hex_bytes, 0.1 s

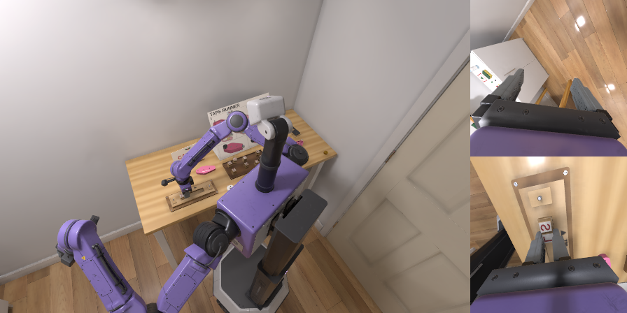R -215 1097 673, 0 100 0, -45 0 89, 19. L -494 857 260, -40 91 -5, 86 36 -36, 94. Base. Camera 1142, 3 76 65, 100 -4 0

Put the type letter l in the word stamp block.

800800800800800800FED800800800800800800000800800800
